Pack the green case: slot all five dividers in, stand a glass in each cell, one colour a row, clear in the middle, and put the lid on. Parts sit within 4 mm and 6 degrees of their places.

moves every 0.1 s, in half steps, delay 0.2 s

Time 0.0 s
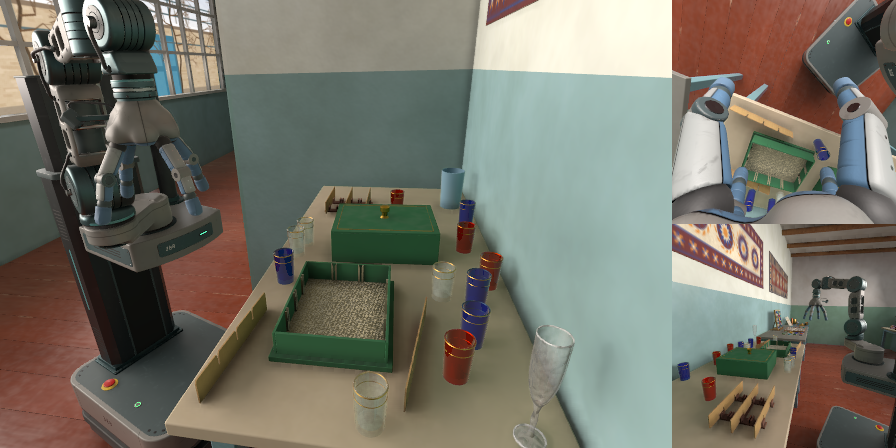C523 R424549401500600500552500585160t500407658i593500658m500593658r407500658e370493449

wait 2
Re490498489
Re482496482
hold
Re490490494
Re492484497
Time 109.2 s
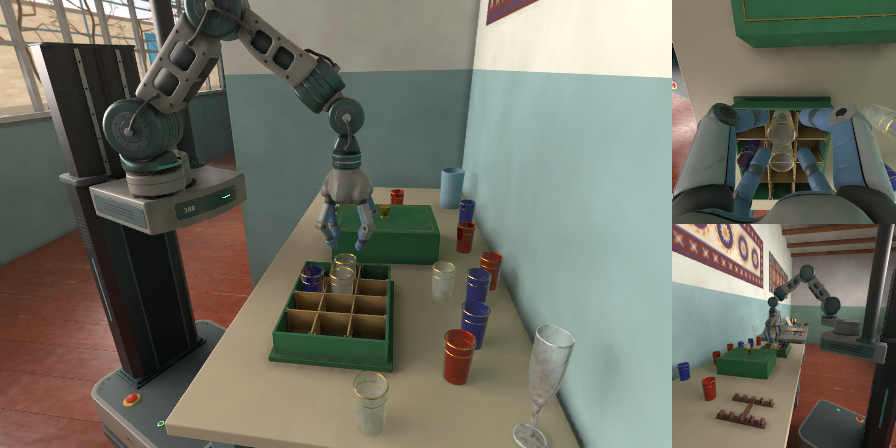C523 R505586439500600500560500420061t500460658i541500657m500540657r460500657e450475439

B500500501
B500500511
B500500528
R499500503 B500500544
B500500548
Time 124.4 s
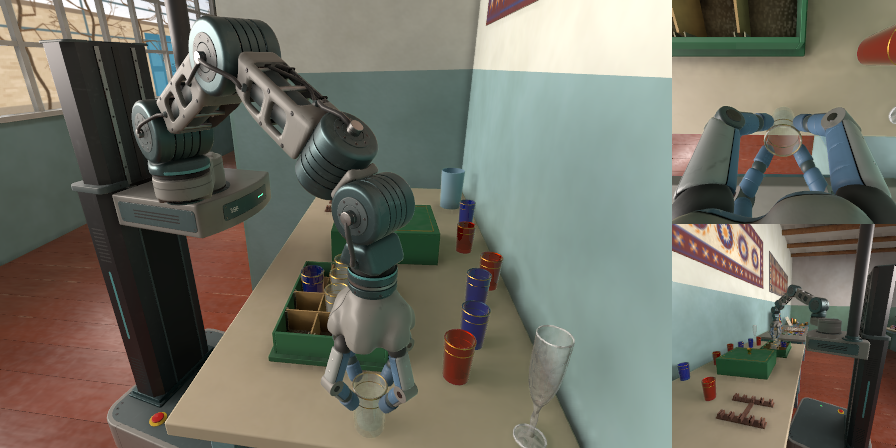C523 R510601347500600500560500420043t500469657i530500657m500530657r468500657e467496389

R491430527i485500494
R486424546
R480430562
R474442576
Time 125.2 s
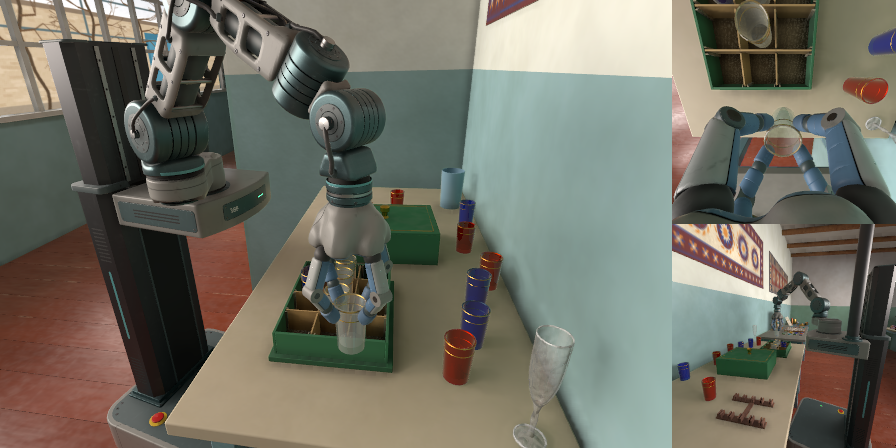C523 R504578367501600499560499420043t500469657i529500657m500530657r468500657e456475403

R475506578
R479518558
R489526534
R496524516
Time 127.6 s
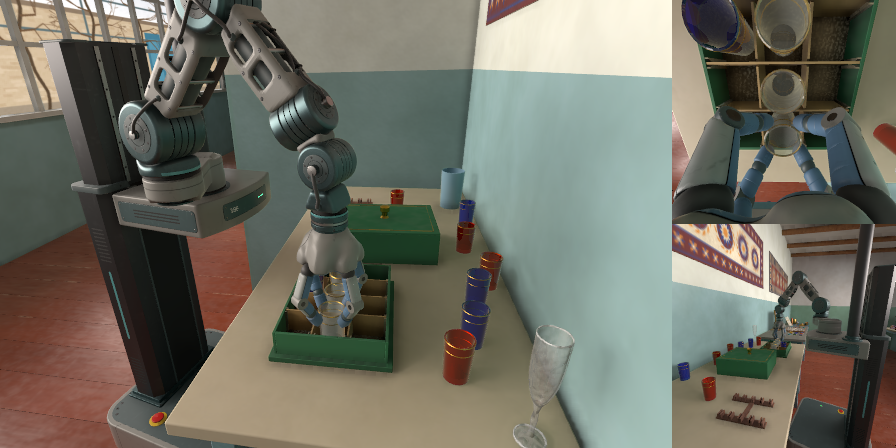C523 R497598388500600500560500420045t500467657i531500658m500531657r467500657e458476408

Ri510500499
Ri507500500r496500500
Rt500499500i502500500
R500488500
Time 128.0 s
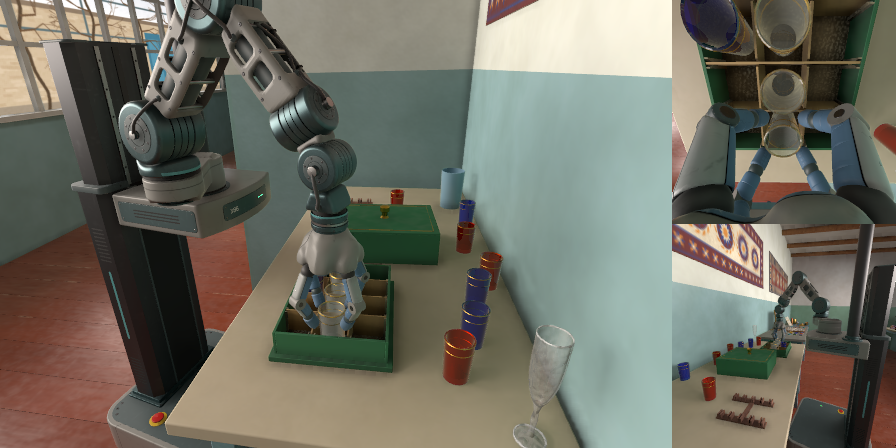C523 R497598388500600500560500420060t500460657i540500657m500539657r459500657e458476408

R500470500
R506452498
R517440493
R538440487
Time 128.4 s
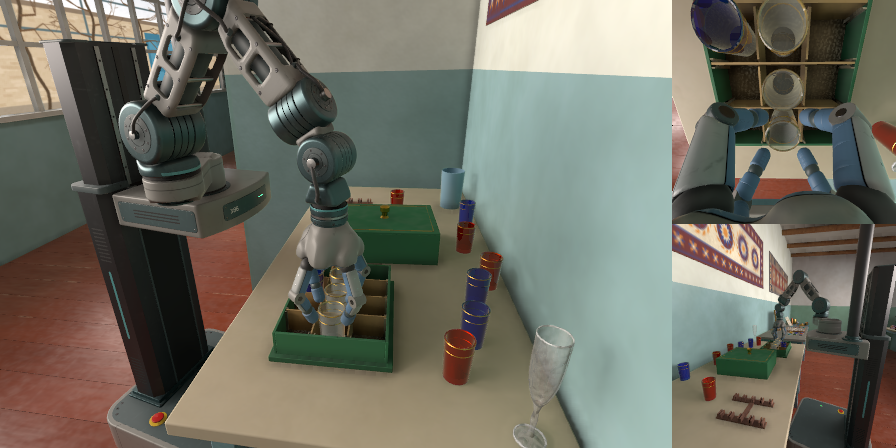C523 R497594388500600500560500420062t500459657i540500657m500540657r459500657e457474409

R562450478
R585468469
R594486467
R596498466
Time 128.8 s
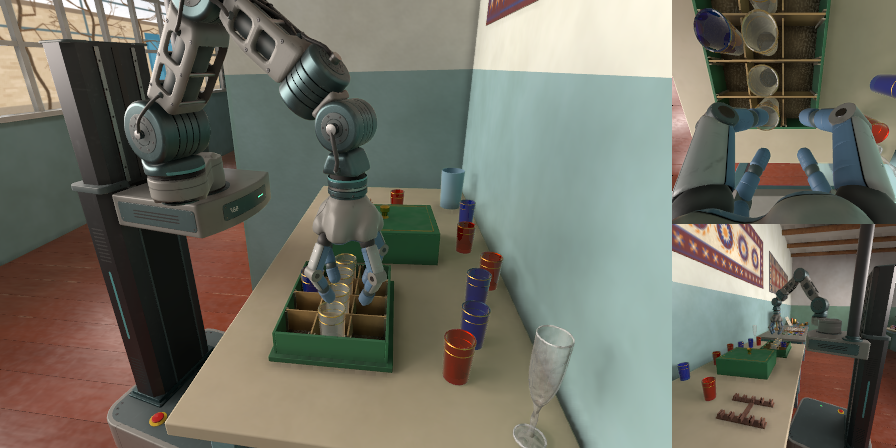C523 R507583384501600500560500420062t500459657i540500657m500540657r459500657e456472411

R596506466e569554480
R596512466
R594516465
R589522468
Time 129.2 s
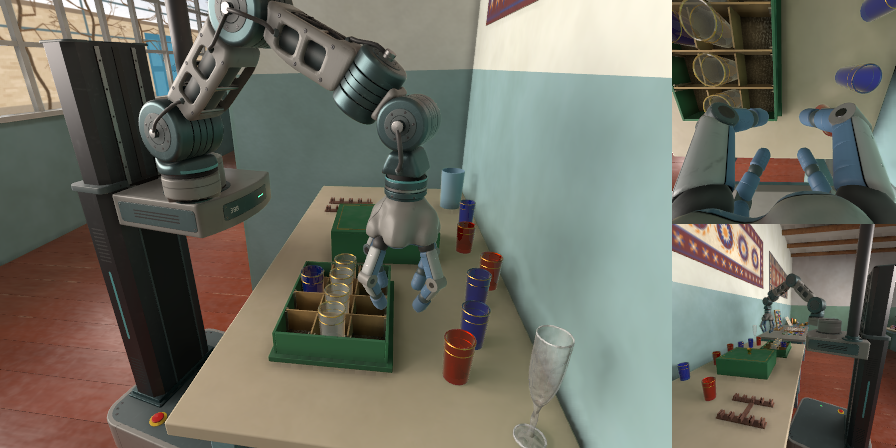C523 R527582377500600500560501420062t500459657i540500657m500540657r459500657e470480408

R578528474
R557532480
R536532488
R519524493
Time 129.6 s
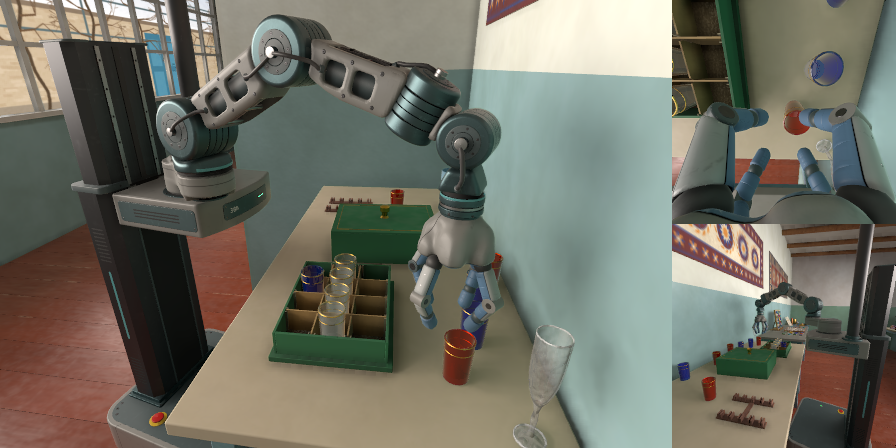C523 R544587371499600500560501420062t500459657i540500657m500540657r459500657e485494405

R507512496
hold
R500500500500502500500
R500498500
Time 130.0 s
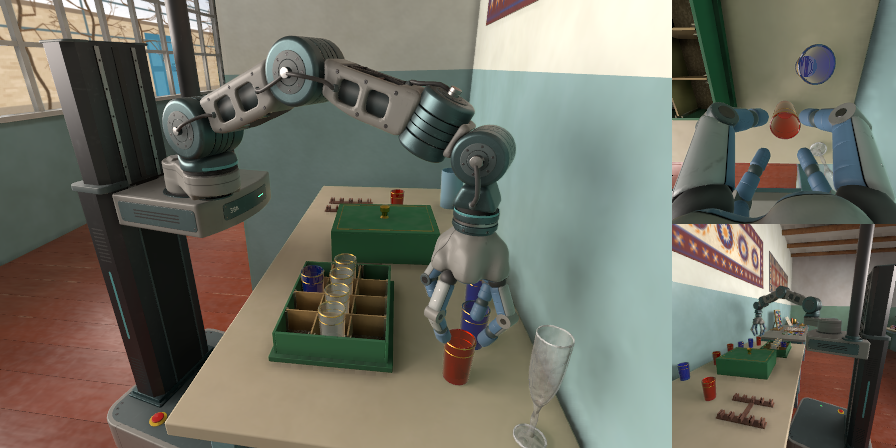C523 R548592370500600500560500420062t500459657i540500657m500540657r459500657e490501404

R500498500500500500500
R500500500
R500502500
R502512501
R502522501
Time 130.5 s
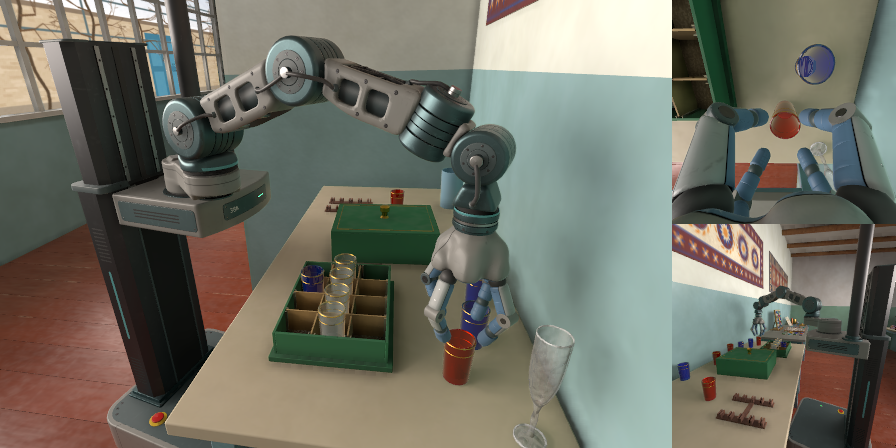C523 R548592370500600500559500419062t500459657i540500657m500540657r459500657e490501404

R502534501
R502538499
R500532500
R500522500
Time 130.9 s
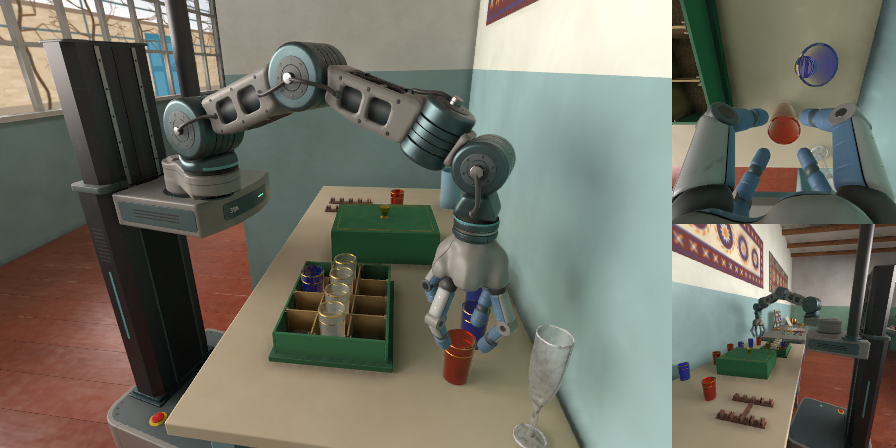C523 R548596370500600500559500419062t500459657i540500657m500540657r459500657e491503404

hold
R500504500
hold
hold
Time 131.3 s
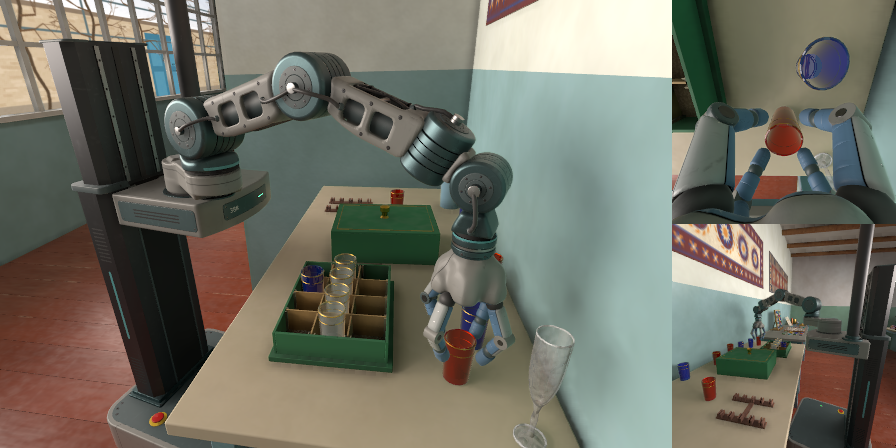C523 R548601370500600500559500419062t500459657i540500657m500540657r459500657e492506403

hold
Rt500504500i495500500m500495500r504500500
hold
Rt500504500i495500500m500495500r504500500
Rt500504500i495500500m500495500r504500500
Rt500504500i495500500m500495500r504500500
Rt500504500i495500500m500495500r504500500
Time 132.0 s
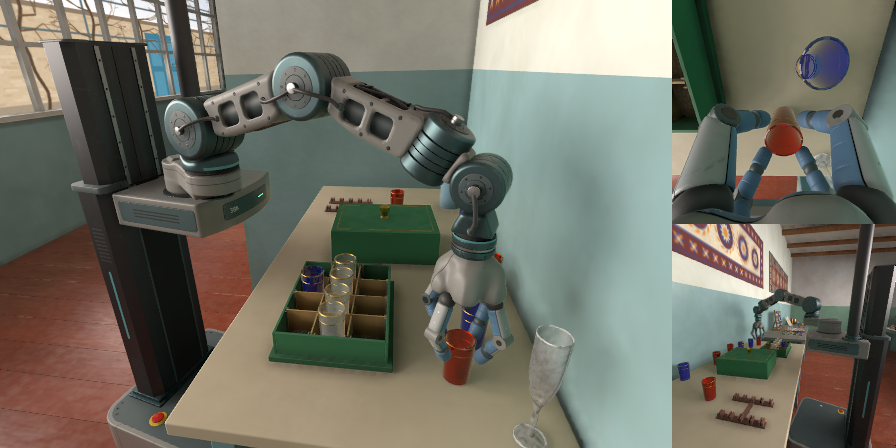C523 R548601370500600500559500419054t500463657i536500657m500536657r463500657e492506403

Rt500504500i495500500m500495500r504500500
Rt500504500i495500500m500495500r504500500
Rt500499500i501500500m500501500r504500500
Rt500502499i496500498m500496498r503500499
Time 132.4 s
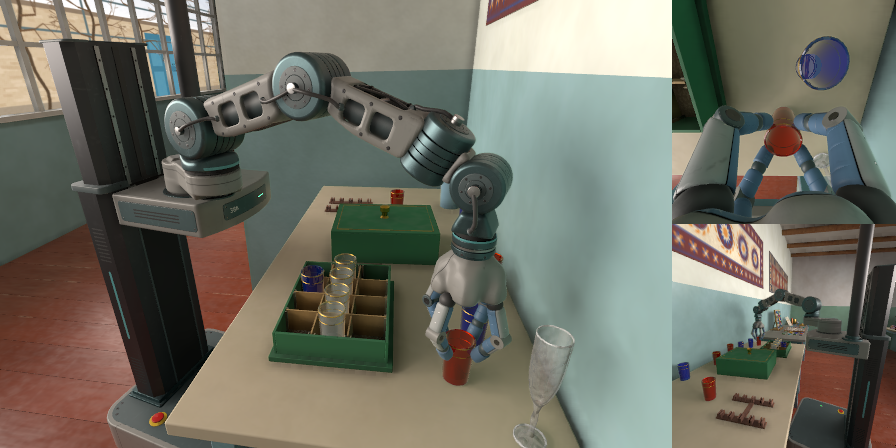C523 R548601370500600500559500419044t500468657i531500657m500531658r467500657e492506403

Rt500506498i490500496m500490496r509500497
Rt500510497i484500494m500484494r514500495
R498488501t500510496i484500494m500484494r514500494
R496466501
R485440506
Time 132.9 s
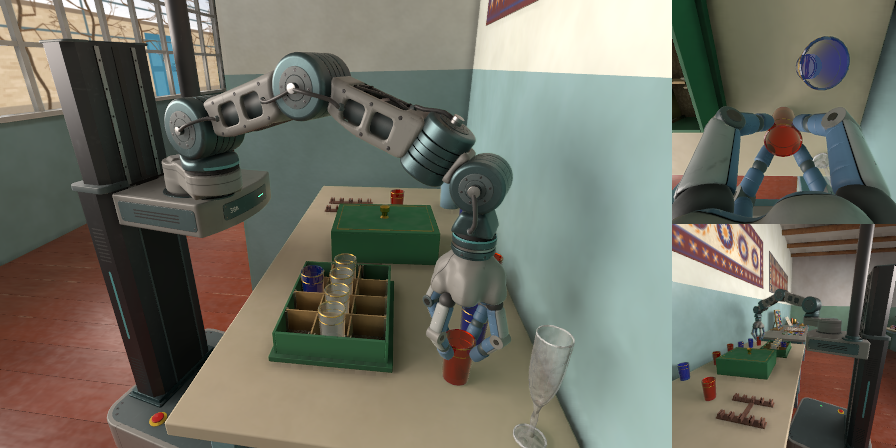C523 R548601370500600500559500419041t500469657i529500657m500529657r469500657e492506403

R466420514e459434508
R445416524
R426426532
R413444537
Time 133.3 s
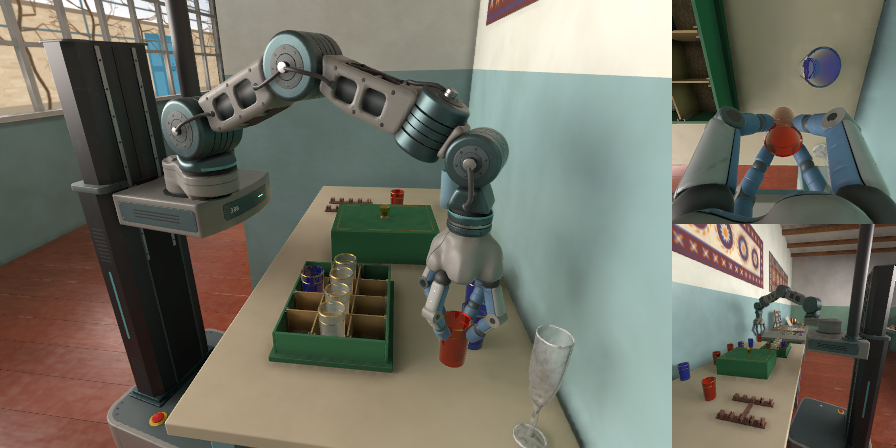C523 R545590371500600500559500419040t500470656i529500657m500529657r470500657e487497405

R403462540
R403480540
R411496538
R432514530
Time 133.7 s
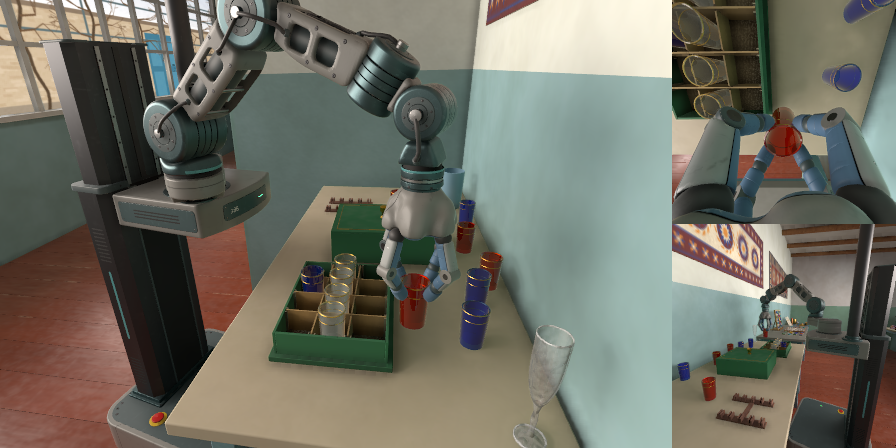C523 R528578379501600499559499419040t500470656i529500657m500529657r470500657e471480409

R457526518
R480526510
R493514504
hold
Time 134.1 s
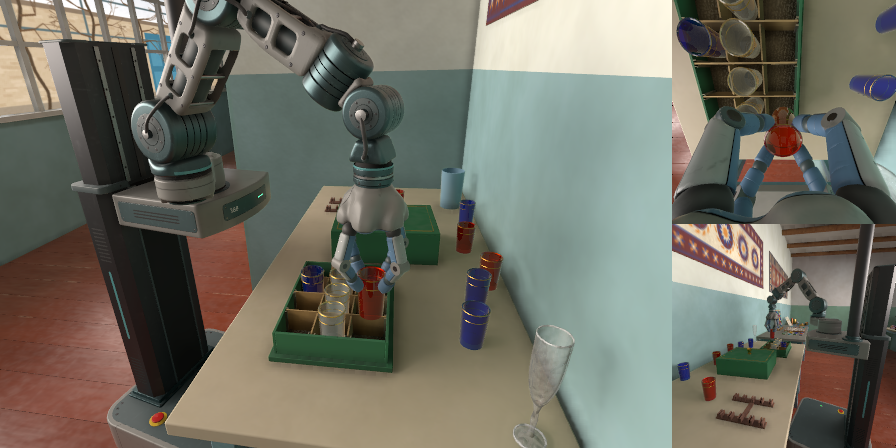C523 R513580385500600500559499419040t500470656i529500657m500529657r469500657e461473412

hold
hold
R502516499
R502536501
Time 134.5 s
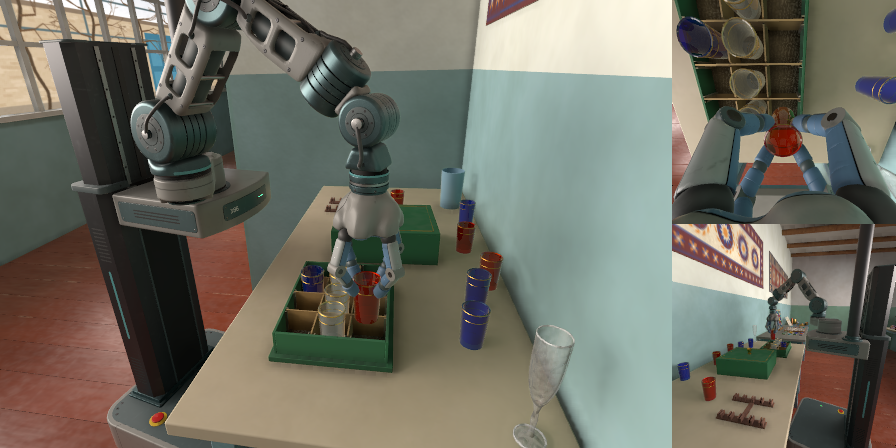C523 R512582385500600500559500419040t500470656i529500657m500529657r469500657e461473411

R501554502e519528486
R500560500
R498554499
R500540500
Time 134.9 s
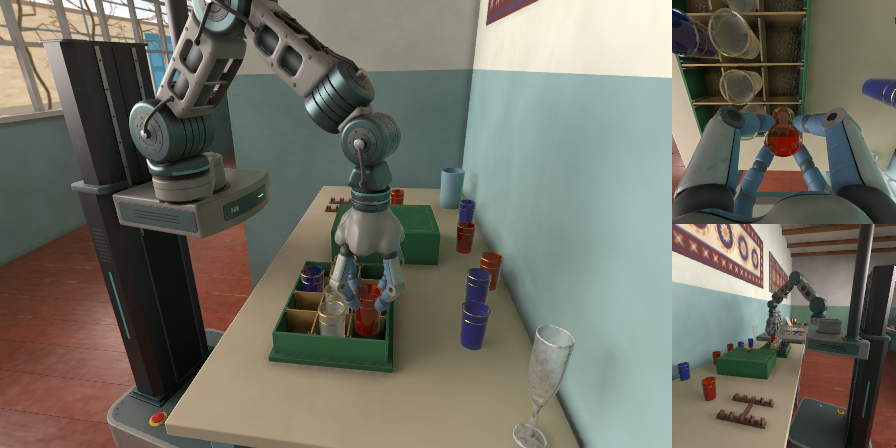C523 R512590386500600500559500419040t500470656i529500657m500529657r470500657e464476410

R500524500
R500512500
R500504500
hold
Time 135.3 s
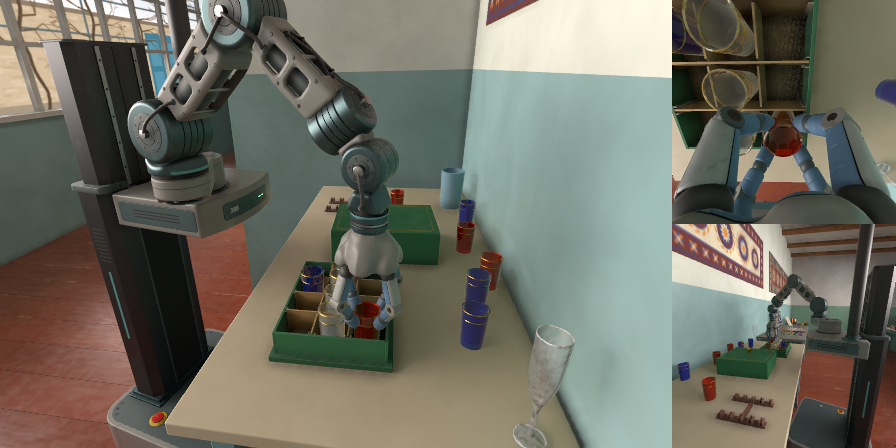C523 R512598385500600500559500419040t500470656i529500657m500529657r469500657e468481408

R500502500
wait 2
Rt500504499i492500498m500492498r507500498
Rt500500501i500500499m500499500r500500501
Rt500498500i502500500m500502500r498500500
Rt500496500i504500500m500504500r496500500
Rt500492499i510500500m500510499r492500499
Rt500492500m500510500r492500500
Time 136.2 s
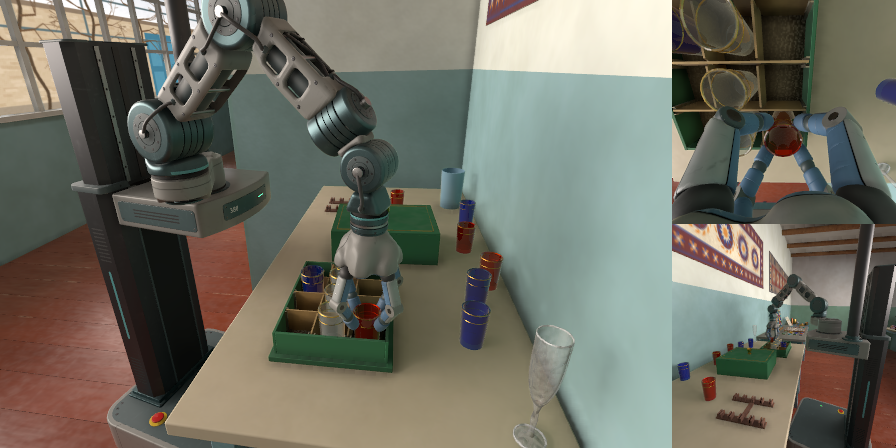C523 R512598385500600500559500419044t500468657i531500657m500531657r468500657e468481408

Rt500495500m500507500r495500500
hold
R500488500
R500466500
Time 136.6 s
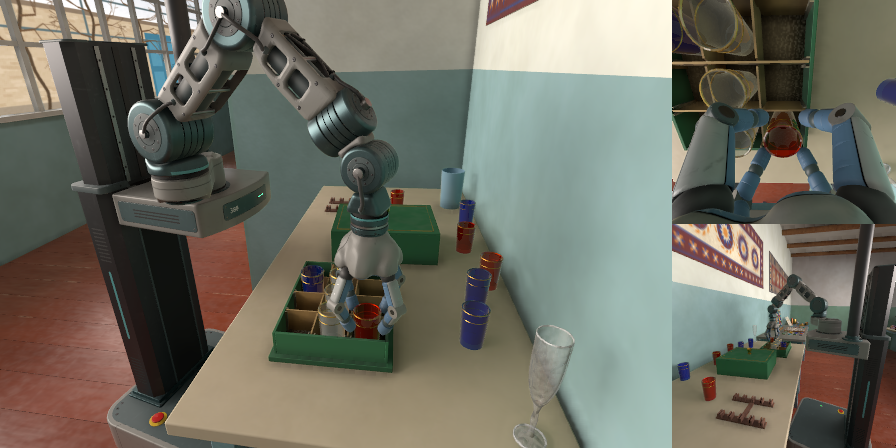C523 R512599385500600500559500419061t500460657i540500657m500540657r460500657e468481408

R509444502
R524434504
R549440505
R579454508
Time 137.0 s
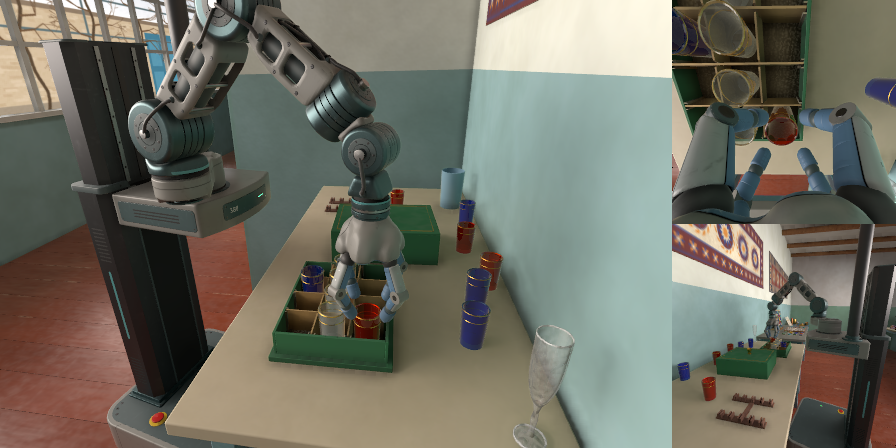C523 R514590386500600500559500419062t500460657i540500657m500540657r460500657e466478409

R601472511
R612490512
R611504510
R611514510
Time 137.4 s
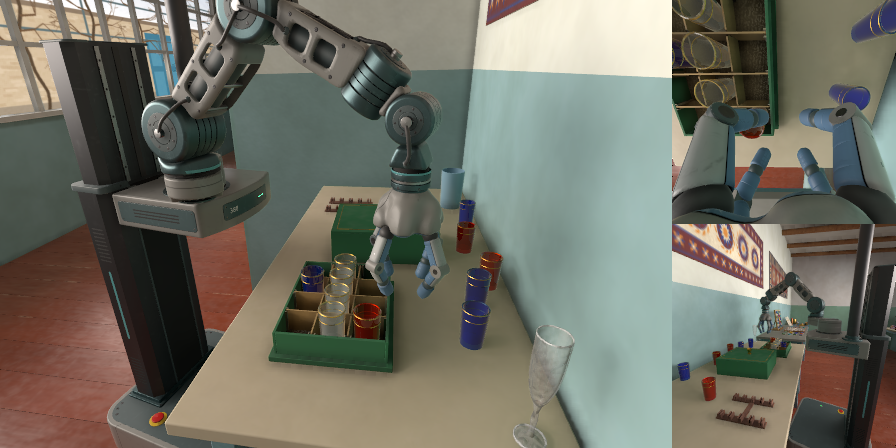C523 R531582387500600500559500419062t500460657i540500657m500540657r460500657e472479412

R603522510
R593530511
R571536507
R547538503
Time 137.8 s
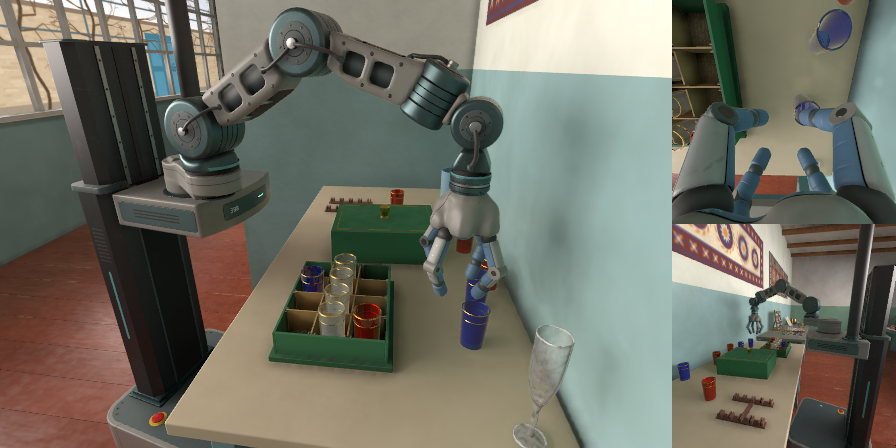C523 R553585389499600501559501419062t500460657i540500657m500540657r460500657e490491414

R523528500
R508512500
hold
R500500500
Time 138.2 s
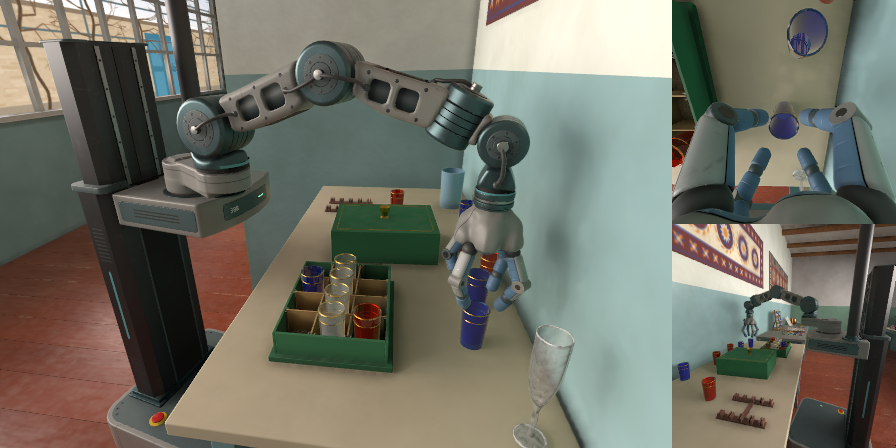C523 R562592390499600500559501419062t500460657i540500657m500540657r460500657e499502416

hold
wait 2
R498510501
R498522499e499512496
R498534501e501520496
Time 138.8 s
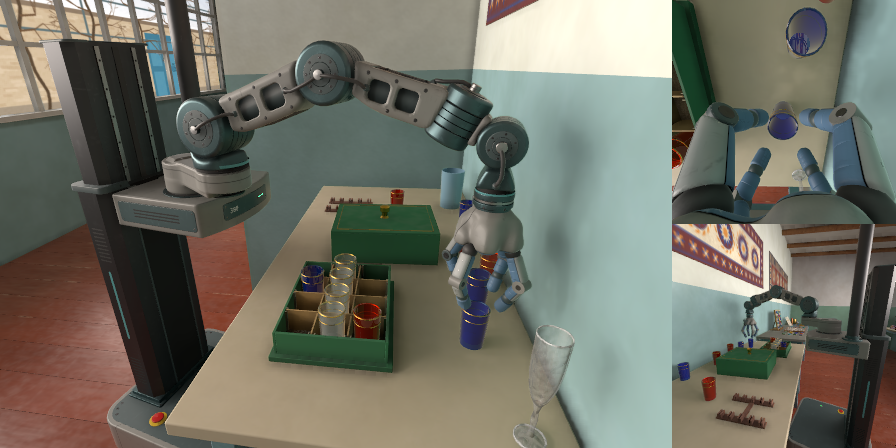C523 R562592390500600500559500419062t500460657i540500657m500540657r460500657e499502416

R500538500e503522497
R500534500e506518498
R499522498e501512498
R499510498
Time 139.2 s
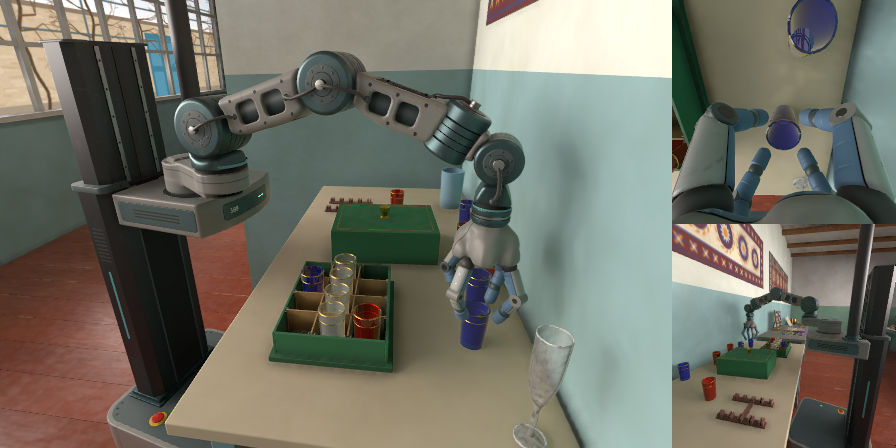C523 R561599390500600500559500419062t500460657i540500657m500540657r460500657e499506415

hold
hold
hold
Rt500503500i496500500m500496500r504500500
hold
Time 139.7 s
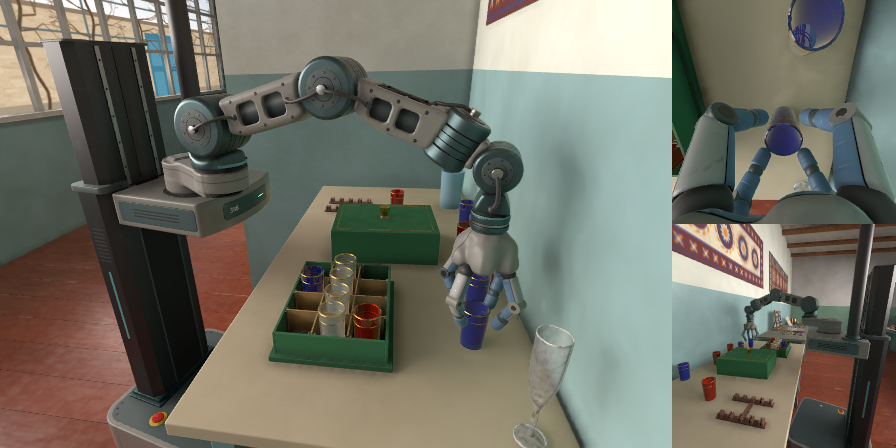C523 R561601390500600500559500419062t500460657i540500657m500540657r460500657e500507415

Rt500503500i496500500m500496500
Rt500503500i496500500m500496500r504500500
Rt500503500i496500500m500496500r504500500
Rt500503500i496500500m500496500
Rt500503500i496500500m500496500r504500500
Rt500503500i496500500m500496500r504500500
Rt500503500i496500500m500496500
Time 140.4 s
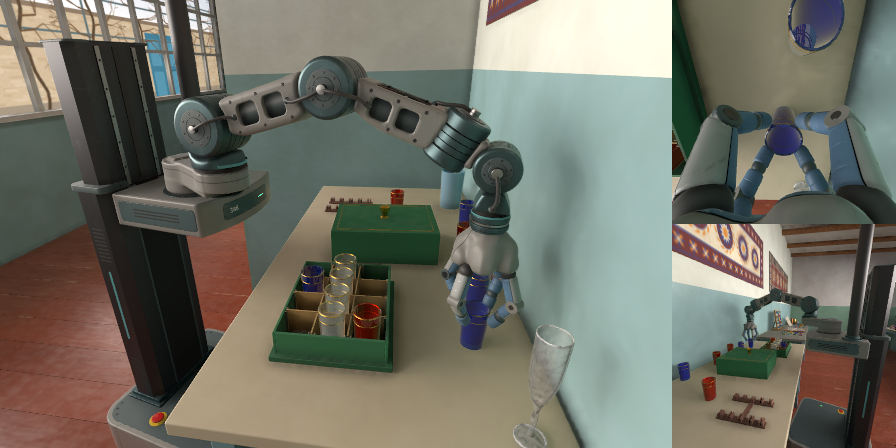C523 R561601390500600500559500419048t500466657i533500657m500533657r467500657e500507415

Rt500499500i501500500m500496500r499500500
Rt500501500i496500499m500496499r504500499
Rt500505498i490500496m500491496r510500496
Rt500510497i484500494m500487494r516500494
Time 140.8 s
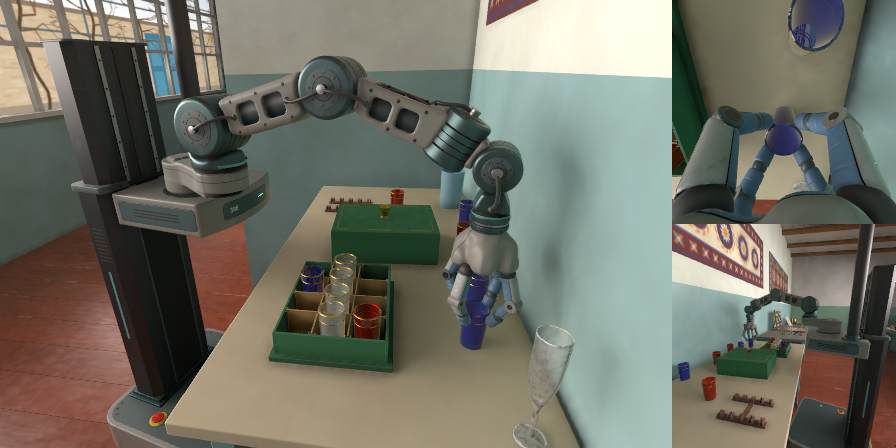C523 R561601390500600500559500419045t500467657i532500658m500530658r468500657e500507415

Rm500487494
R500496500
R498478501
R492454500
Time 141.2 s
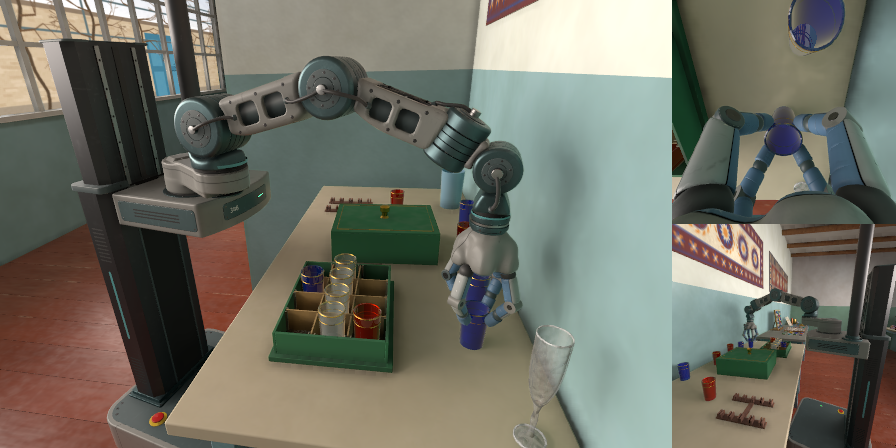C523 R561601390500600500559500419041t500468657i530500657m500529657r470500657e500507415

R473430499t500508497
R451420502
R427422500
R415432500
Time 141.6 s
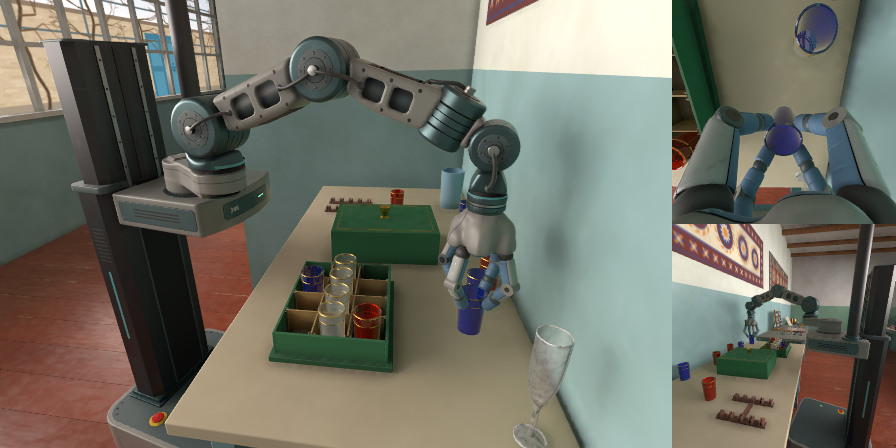C523 R558591390500600500559500419041t500468657i530500657m500529656r470500657e497501415

R404442498
R398452500
R394462501e408444499
R392470500
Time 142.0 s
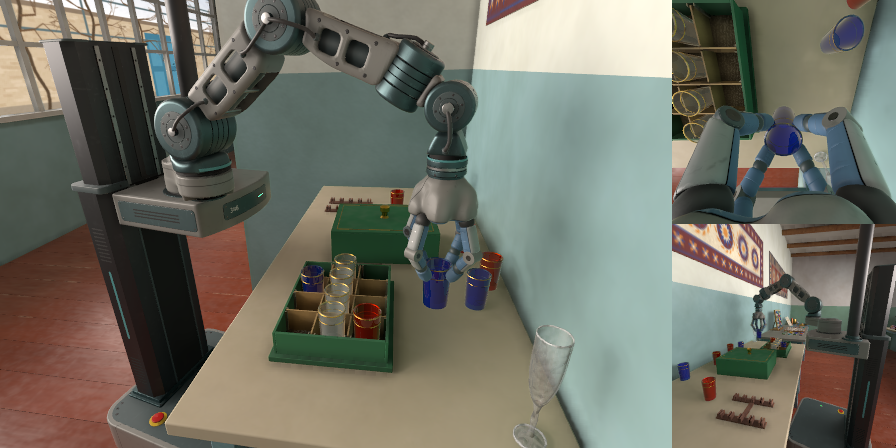C523 R540577390501600499559499419041t500469657i530500657m500529656r470500657e481483415

R389476498
R390482500
R390488500
R389492498
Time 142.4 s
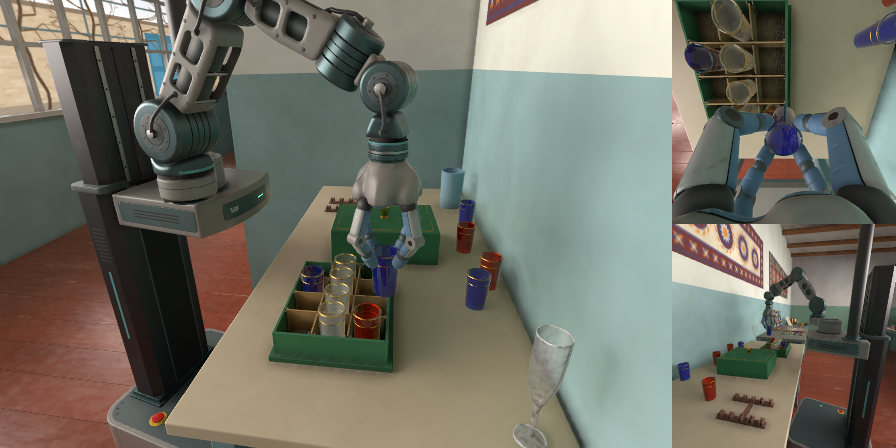C523 R517571390501600499559499419041t500469657i530500657m500529656r470500657e462471415

R389502498
R392514500
R409532501
R429544500i486499494m500488495r514499494
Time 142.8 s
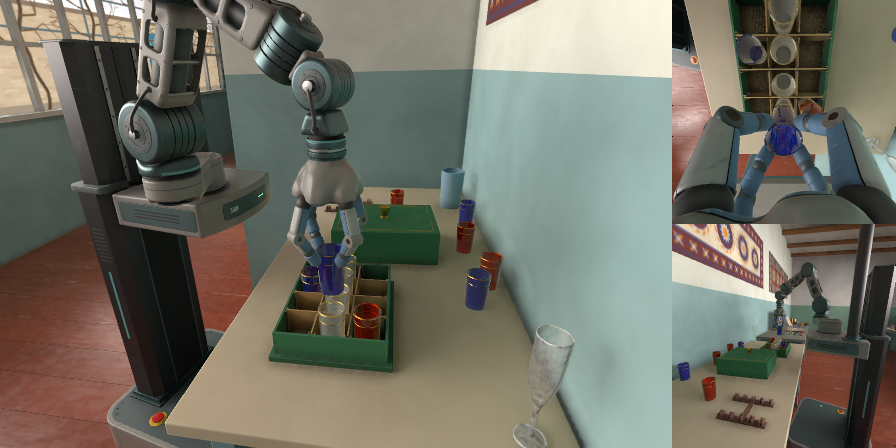C523 R494571390501600500559499419041t500469656i530500657m500529656r470500657e443464417

R461548501i486499494r514499494
R484542501i486499494r514499494
R496524501i486498495r514498495
Ri486498495r514498495
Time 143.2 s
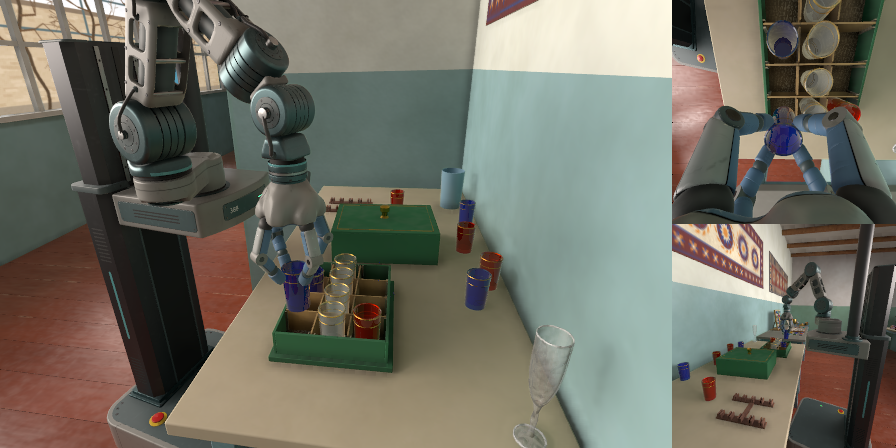C523 R481580390500600500559500419041t500469656i530500657m500529656r470500657e437464416

Ri486498495r514498495
Ri486498495r514498495
R502500499i486498495r514498495
Ri486498494r514498494
Ri486498494r514498494
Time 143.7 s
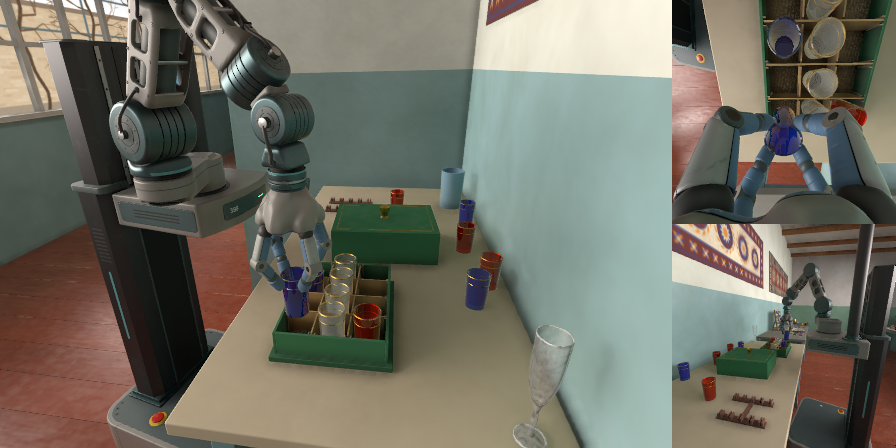C523 R481582390500600500559500419041t500469656i530500657m500529656r470500657e438464415

R500508500i486498495r514498495
R500526500i486498495r514498495
R501546498i486498495r514498495e524520481
R501558498498498501500i486498495r514498495
R498558501i486498495r514498495
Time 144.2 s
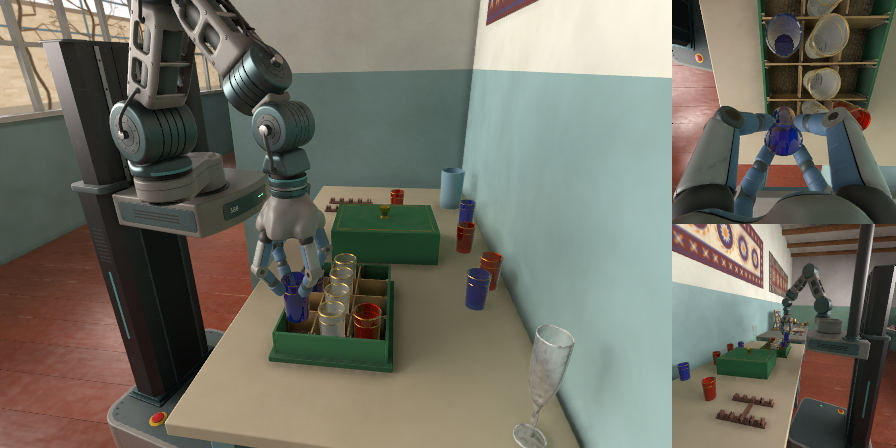C523 R481585390500600500559500419041t500469656i530500657m500529656r470500657e440465414

R501546502i486498495m500488496r514498495
R500532500i486498495r514498495
R500518500i486498494r514498494
R500508500i486498494r514498494
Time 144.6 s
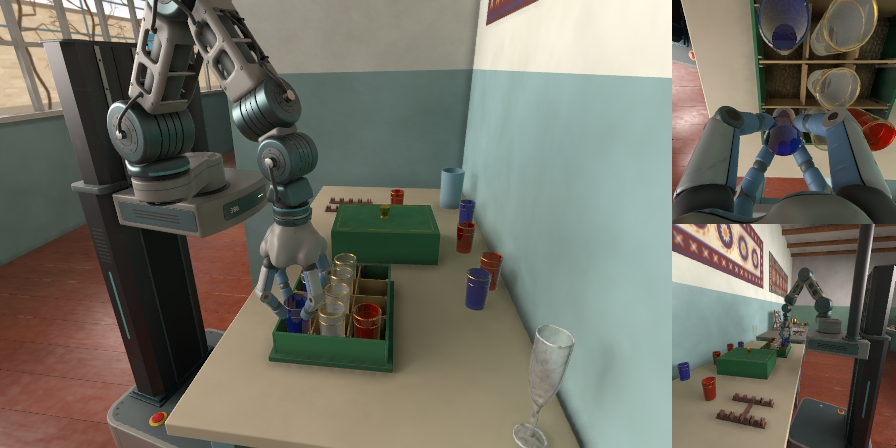C523 R481596390499600499560500420041t500469656i530500657m500529657r470500657e447471410

Ri486498494r514498494
Ri486498494r514498494
Ri486498494r514498494
Ri486498494r514498494
R500502500t500506498i489498496m500491497r511498496
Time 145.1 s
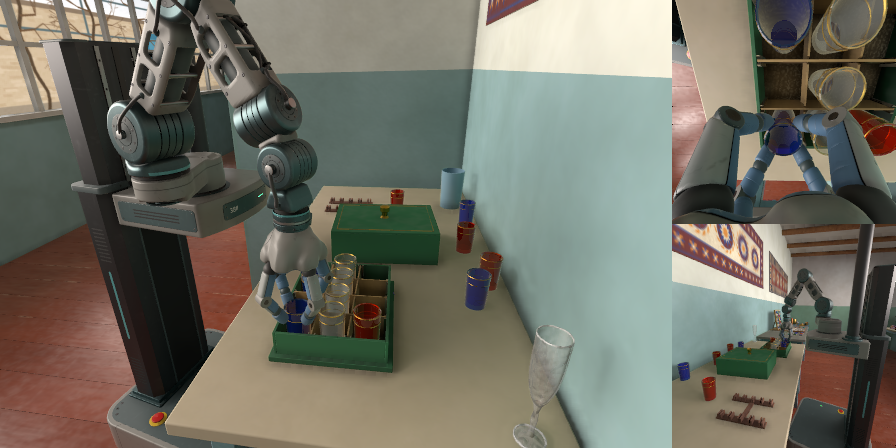C523 R481598390500600499560500420041t500469656i530500657m500529657r470500657e449472409

Rt500502499i496499499m500497499r504499499
Rt500499500i501500500m500501500r499500500
Rt500497500i503500500m500503500r497500500
Rt500495500i505500500m500505500r495500500
Rt500492500i509500500m500511500r491500500
Rt500495500m500509500
Rt500497501i505500500r495500500
R500496500m500502500
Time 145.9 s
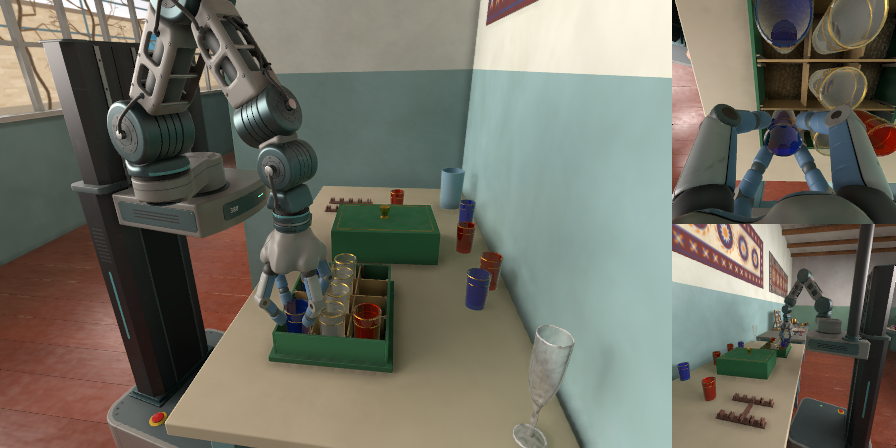C523 R481599390500600499560500420053t500463657i536500657m500535657r464500657e449472409

R500476500
R502456501
R514440506
R532436512
